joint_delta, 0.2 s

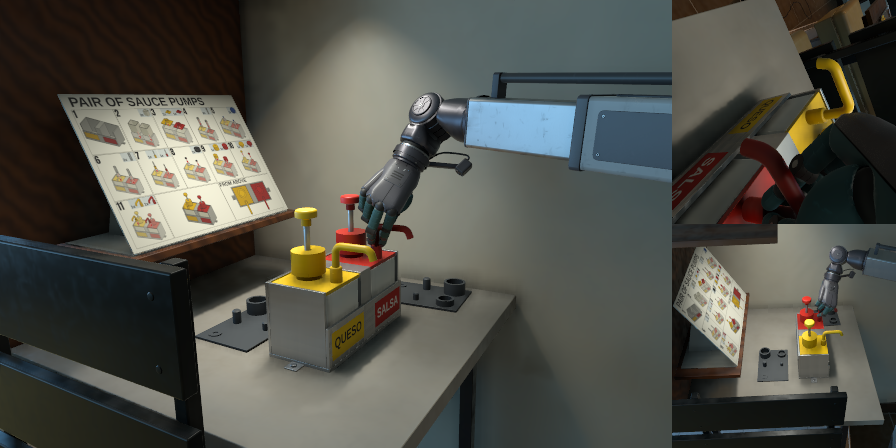R joints 29 94 161 35 -87 -124, 684 -239 163, 40 -19 -90, 9 98 -17, 1, tips 14 38 122, 24 51 120, 5 58 123, -7 29 64, -17 31 57. Torso joints 705. Base. Camera 385 603 388, 40 -89 -22, -91 -41 -3

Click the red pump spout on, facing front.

R500500500500500500499t498513495i499499500m500490495r500500498l501500501 B500500500
